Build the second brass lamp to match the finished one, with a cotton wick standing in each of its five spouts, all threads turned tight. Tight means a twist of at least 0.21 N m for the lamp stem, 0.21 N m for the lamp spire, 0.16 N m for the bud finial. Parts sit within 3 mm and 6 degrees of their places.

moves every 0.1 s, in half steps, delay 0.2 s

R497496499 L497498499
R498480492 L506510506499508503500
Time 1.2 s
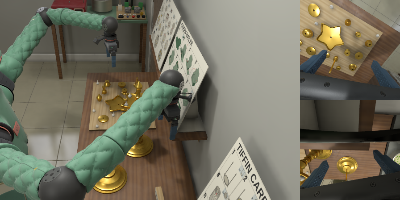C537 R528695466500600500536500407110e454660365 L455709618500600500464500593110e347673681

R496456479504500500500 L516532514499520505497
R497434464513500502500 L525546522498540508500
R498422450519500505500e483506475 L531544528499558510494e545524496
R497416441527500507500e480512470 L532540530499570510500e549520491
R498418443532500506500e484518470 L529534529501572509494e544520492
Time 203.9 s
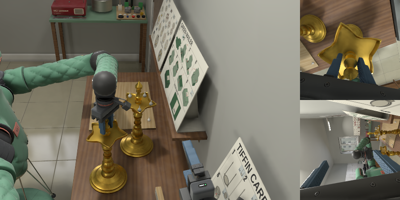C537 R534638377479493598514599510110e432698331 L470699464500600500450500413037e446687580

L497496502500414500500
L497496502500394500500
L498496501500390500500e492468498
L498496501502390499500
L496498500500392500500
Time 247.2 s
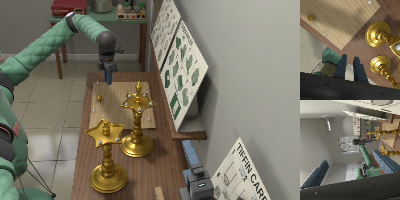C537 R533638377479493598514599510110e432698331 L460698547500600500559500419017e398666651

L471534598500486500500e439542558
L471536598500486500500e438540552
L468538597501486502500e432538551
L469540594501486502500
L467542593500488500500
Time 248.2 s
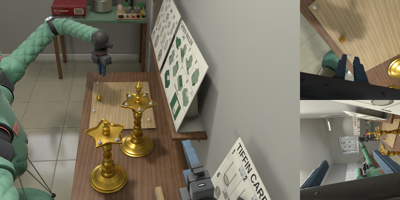C537 R533638377479493598514599510110e432698331 L445720599500600500577500436017e356688683

L468550590500490500500e428538520
L468552590500490500500e428532516
L468554590500490500500
L467554588502492499500
L469554587502492499500
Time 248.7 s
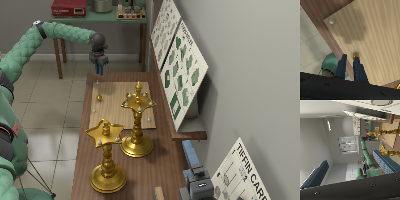C537 R533638377479493598514599510110e432698331 L436734623500600500583500444017e333699690

L470558586500492500500
L475558578500494500500
L483554557e468518501
L489546535502498499500e486510499
L493526516
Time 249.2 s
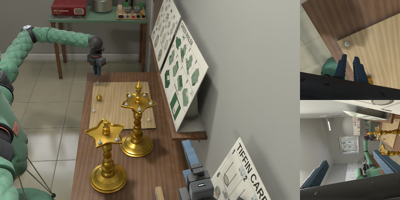C537 R533638377479493598514599510110e432698331 L429752646500600500586500449017e312710692

hold
hold
hold
L500516500
L500536500
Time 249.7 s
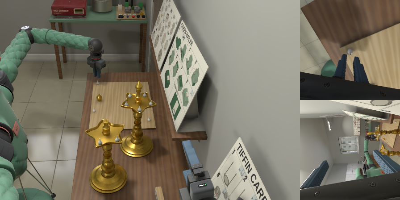C537 R533638377479493598514599510110e432698331 L428755648500600500587500450017e310710692

L500540500
L498534501
L497518499
L496506500
hold
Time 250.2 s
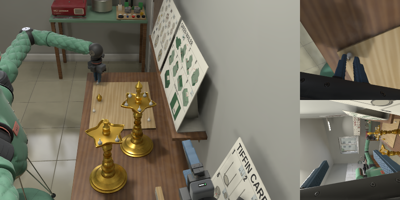C537 R533638377479493598514599510110e432698331 L429764648500600500587500450017e310713692

hold
L498498501498500501483
hold
L498500501500500500500
hold
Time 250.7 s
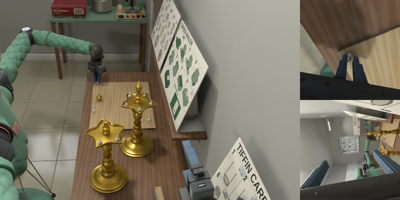C537 R533638377479493598514599510110e432698331 L429764648500600500587500450003e310713692

hold
hold
L500472488
L501446471
L504432446e538472500
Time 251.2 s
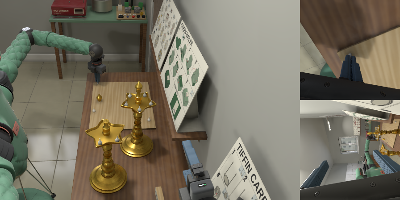C537 R533638377479493598514599510110e432698331 L429762647500600500587500450001e311712692

L507432430
L509436419
L510442412
L512446408
L512450408e584468488
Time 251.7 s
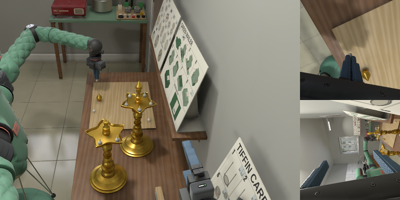C537 R533638377479493598514599510110e432698331 L431747631500600500587500450001e319707692

L512454408e582462485
L514454405
L514458405
L514458405
L513458406e592456467
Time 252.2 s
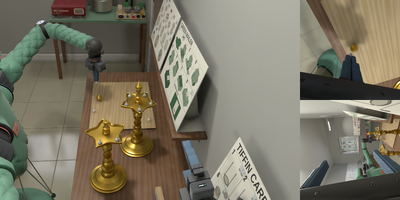C537 R533638377479493598514599510110e432698331 L436733602500600500587500450001e344696687

L513458406
L513458403
L513460403
L513458403e591456449
L512460404e587450442
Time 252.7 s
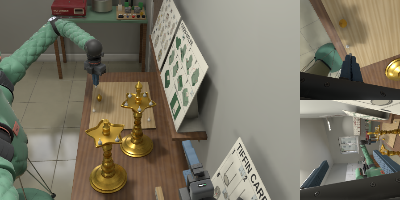C537 R533638377479493598514599510110e432698331 L440724579500600500587500450001e362687680

L511460402
L513460406
L513460406e580460432
L510460405e577458427
L510458405e573460425
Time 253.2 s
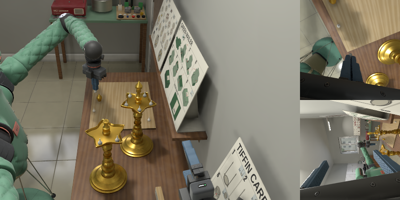C537 R533638377479493598514599510110e432698331 L444712550500600500587501450001e388672662

L510458405e571462421
L510458405e567462417
L510458405e561464416
L510458405e559464412
L511460407e555466410
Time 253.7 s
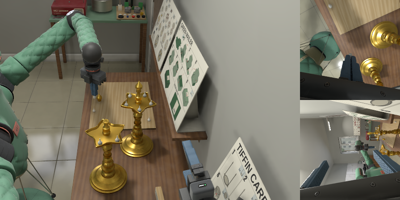C537 R533638377479493598514599510110e432698331 L448701523500600500587501450001e404659641

L509460403e553468407
L508462401e551472403
L509464403e547474404
L511468402e544478400
L510474398e541482395
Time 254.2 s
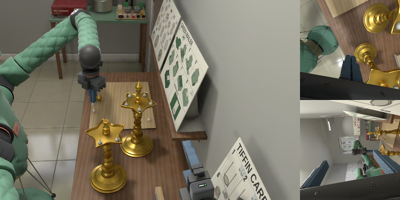C537 R533638377479493598514599510110e432698330 L451692497500600500587501450001e416649618

L510482398e539486394
L508496399e540494396
L506510407e538502404
L504526430e532512426
L500530458
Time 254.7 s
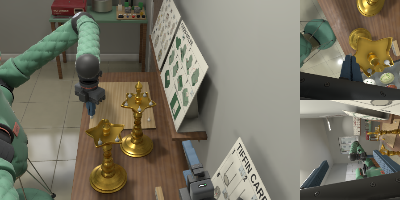C537 R533638377479493598514599510110e432698331 L454689472499600500587501450001e423645597

L498518482
hold
L497498502
hold
hold
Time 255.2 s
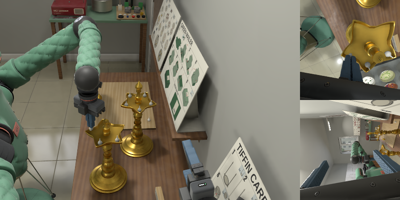C537 R533638377479493598514599510110e432698331 L455694464500600500587500450001e427646587

hold
L498512504
L496526505
L496524505
L497514502
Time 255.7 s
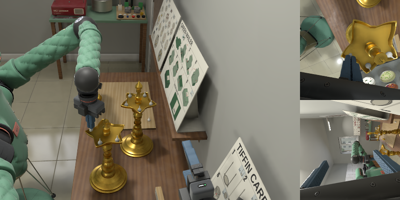C537 R533638377479493598514599510110e432698331 L455697464500600500587500450001e428647588

hold
hold
hold
hold
L497498502500500500513
hold
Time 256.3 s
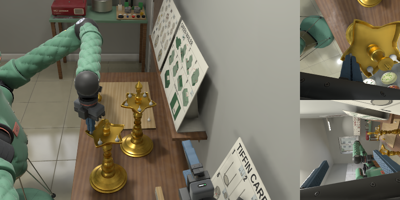C537 R533638377479493598514599510110e432698331 L455699464500600500587500450001e428649588

hold
hold
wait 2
L499474498e500492484
L503452493500500500503
L513444476
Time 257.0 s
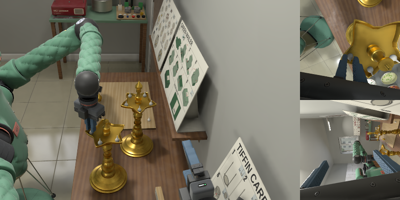C537 R533638377479493598514599510110e432698331 L455698464500600500587500450014e428647587

L527450460500500500504
L535468446e515498425
L538490447e516504427
L527508460e517514443
L514518477e518520464
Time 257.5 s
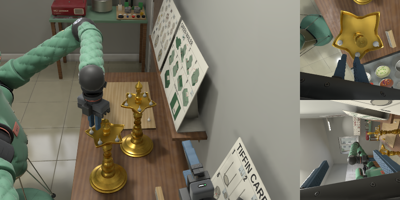C537 R533638377479493598514599510110e432698331 L463688452499600500587501450018e429644574

L503512493e514516480
Le509512485
hold
hold
hold
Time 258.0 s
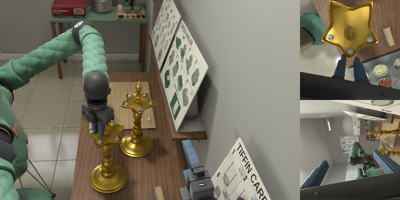C537 R533638377479493598514599510110e432698331 L465691450499600500587501450018e430646571

hold
L499516503501498497500
L500532504
L498536504
L497530502
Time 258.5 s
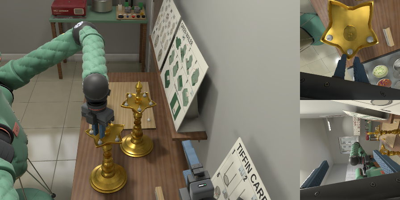C537 R533638377479493598514599510110e432698331 L465694449501600501587500451018e430646571

L497518502
hold
hold
L497496499500500500482
hold
hold
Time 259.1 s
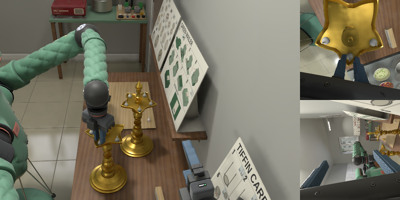C537 R533638377479493598514599510110e432698331 L465699450501600501587500451018e432649572

hold
hold
hold
hold
hold
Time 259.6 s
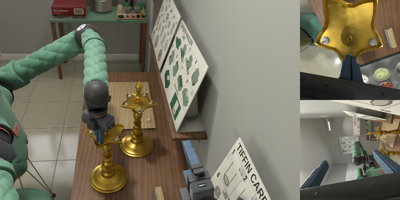C537 R533638377479493598514599510110e432698331 L465699450500600501587500451001e432649572

L497496502
L495494503
L492494502
L491496501
hold
L496500500
hold
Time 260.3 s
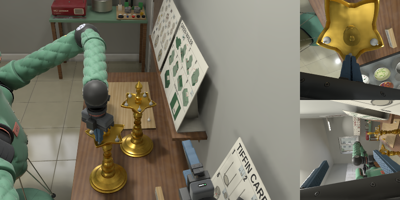C537 R533638377479493598514599510110e432698331 L464699450500600501587500451001e432649572

hold
hold
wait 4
L497496502499500498513
hold
hold
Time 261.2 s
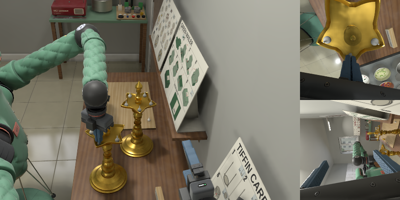C537 R533638377479493598514599510110e432698331 L464699450501600501587500451001e432649572

L497498502
hold
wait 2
L481478514e496492500
L460458531e485480518
L442458554502504499500e483484541
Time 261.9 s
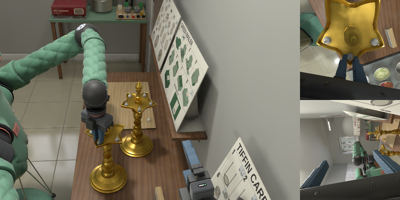C537 R533638377479493598514599510110e432698331 L464699450501600500587499451014e431648574

L433474571502508499500e483492557
L437490585502512499500e483500571
L451504593504512500500e485510575
L469522599506514499500e489524577
L484534601505516497500e491534581
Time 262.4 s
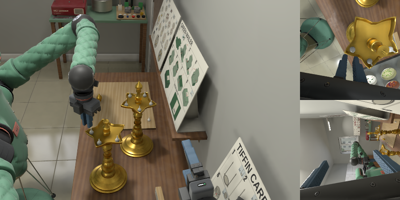C537 R533638377479494598514599510110e432698331 L449693467503600501583499445014e424644593

L499542602505518497500e492542580
L509544600505518497500e494546574
L514546597507518496500e492548571
L517548597507520496503e489550570
L517548593507522496500e485548568
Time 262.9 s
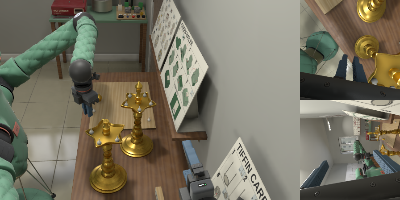C537 R533638377479493598514599510110e432698331 L448703494506600505574499433014e419654617

L518548595506522494500e482550570
L517546593505520492500e477550570
L516550596505522492500e471552572
L518552595507522493500
L520552593507522493500
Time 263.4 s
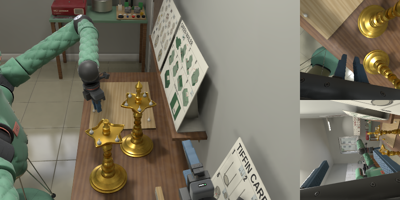C537 R533638377479493598514599510110e432698331 L453716517512599508561499421017e413663634

L524554589505522492500
L527556587503522493500
L538556582503522493500e467554550
L551552572504522491500e475548539
L566548563504520491500e488548526
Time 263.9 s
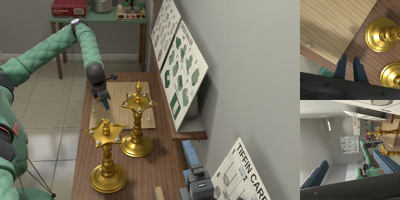C537 R533638377479493598514599510110e432698331 L461732543520597509541500409017e400680656

L579542553502518492500e501544513
L589536542503518493500e513536502
L595528533502516492500
L600524526500516493500
L601522520501514495500
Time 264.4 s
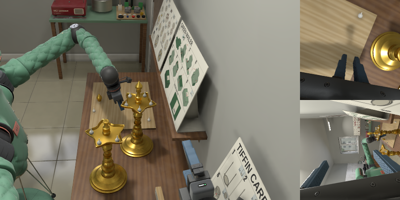C537 R533638377479493598514599510110e432698330 L479744557528596508525500403017e398689661

L601522516501512495500e542524469
L596522512500510493500e543522467
L573524509500506496500e535524474
L550524505501504497500
L524512502
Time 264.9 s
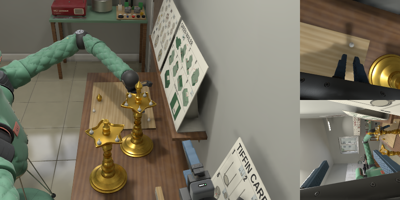C537 R533638377479493598514599510110e432698330 L509752563533594505512500401017e407697655

L506502499
L499496498499500498500
hold
hold
L498498501
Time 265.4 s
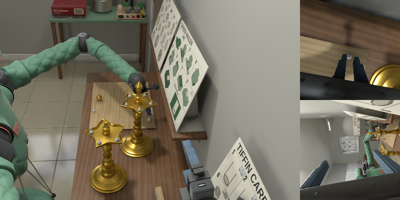C537 R533638377479493598514599510110e432698330 L514755563534594504511500401017e408698654

hold
L500498500
hold
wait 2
L497514502
L494532501499500498500
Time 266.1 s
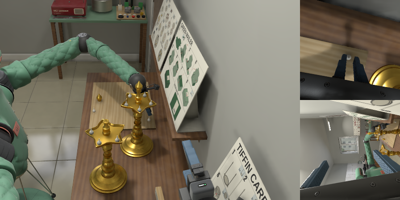C537 R533638377479493598514599510110e432698330 L514756563534594504511500401017e409698653

L496538500
L497532502
L498518501
hold
hold
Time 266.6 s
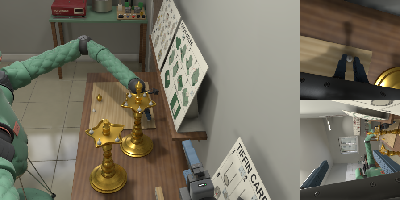C537 R533638377479493598514599510110e432698330 L514764563534594504511500401017e409703654

L496496500500500500483
hold
hold
hold
hold
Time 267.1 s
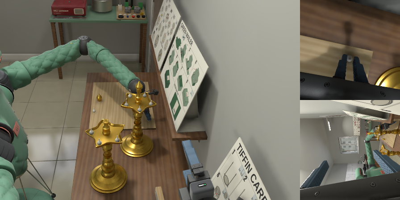C537 R533638377479493598514599510110e432698330 L514764563534594504511500401005e409703654

hold
hold
L480472498
L458448493e492472502
L436434487
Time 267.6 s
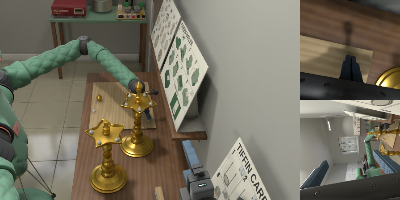C537 R533638377479493598514599510110e432698330 L513764563534594504511500401001e409703654

L421434485
L413434480
L414434478
L416436474e484464505
L416434469e489460497
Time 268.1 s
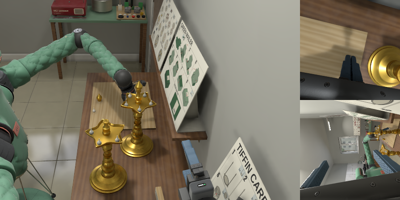C537 R533638377479493598514599510110e432698330 L492745558535594504511500401001e400693659

L417432464e495460491
L426432459e502460485
L434428449e510452475
L443428441
L455426434
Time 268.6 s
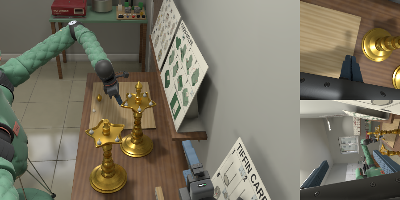C537 R533638377479493598514599510110e432698330 L472728547535594504511500401001e397680658

L467428427
L479428419
L487430417
L495434414e547450420
L501438413e545450416
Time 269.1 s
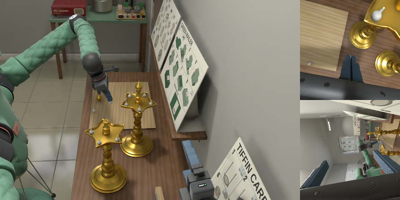C537 R533638377479493598514599510110e432698331 L465709527534594504511500401001e406666644

L507440411e547458413
L513444410e549464407
L521448408e548468403
L527452406e546474399
L531462409e544482400
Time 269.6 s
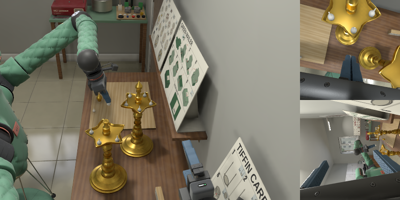C537 R533638377479493598514599510110e432698331 L467695505534594504511500401001e414655627

L537472407e545488397
L542488408e545496397
L539504415e542506404
L531522436
L518532464
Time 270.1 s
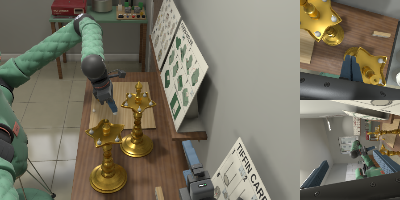C537 R533638377479493598514599510110e432698331 L479689477534594504511501401001e426649596

L506520487
L499506498
hold
hold
L498514501
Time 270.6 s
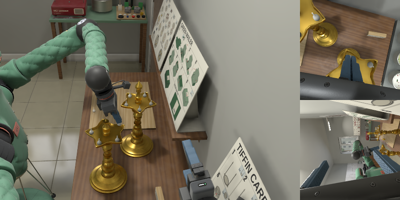C537 R533638377479494598514599510110e432698330 L481694472534594504511500401001e429651592

L498528504
L498526504
L497512502
L496504500
hold
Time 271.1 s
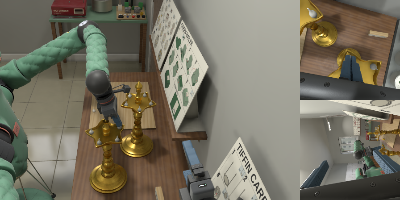C537 R533638377479493598514599510110e432698330 L482699472534594504511500401001e430653592

hold
hold
L498498501500498500513
hold
hold
hold
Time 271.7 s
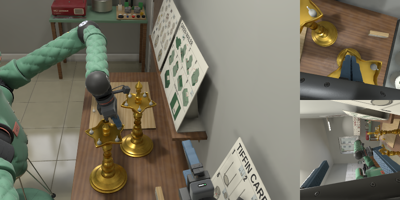C537 R533638377479493598514599510110e432698331 L482699472534594504512500401011e430654592

hold
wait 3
L494496501
hold
L497496502
hold
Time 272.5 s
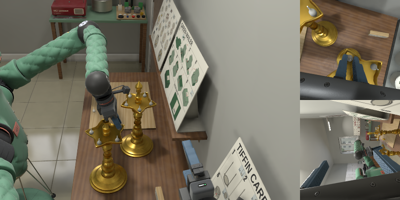C537 R533638377479493598514599510110e432698331 L481699472534594504512500401014e430654592

hold
L491476512e497494499
L484458528e488486515
L472466557498500501500e481494542
L459494579499498503500
L454512594499494505500
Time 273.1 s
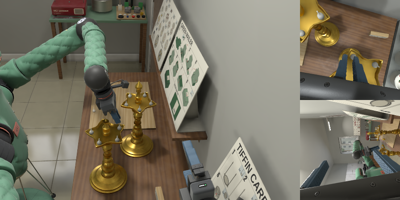C537 R533638377479493598514598510110e432698331 L478694478534594504512500401014e426651599

L452524595500494507500e479526576
L452530590501494509500e476526576
L451534589499492510500e475530574
L453536587499492510500e473536575
L453540592499492510503e470540574
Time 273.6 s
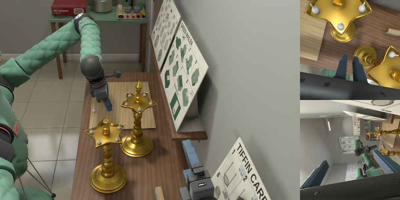C537 R533638377479493598514599510110e432698331 L468700500529596505517500401014e419654617

L455540588499490510500e468540571
L457542587497490511500e466542570
L456544585497490511500e463544570
L456544585497490511500e459544567
L459546586497492511500e456548567
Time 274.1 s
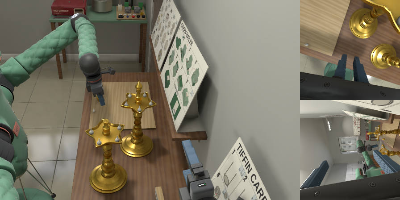C537 R533638377479493598514599510110e432698331 L455713527519598505526500403017e405666644

L460550588497492511500e450550568
L459552586497490511500
L461552585497490511500
L464552583498492508500
L464556583498492508500e437552557
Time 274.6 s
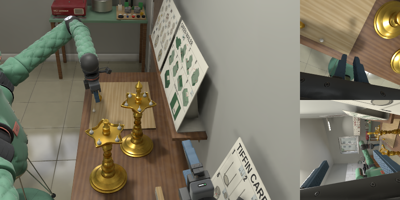C537 R533638377479493598514599510110e432698331 L446725547510599503533500406017e393676660

L466558579498492508500e435548554
L466562579498492508500e434552550
L470566574497494507500e437554543
L474570565499496505500e446552535
L482564544e470544520
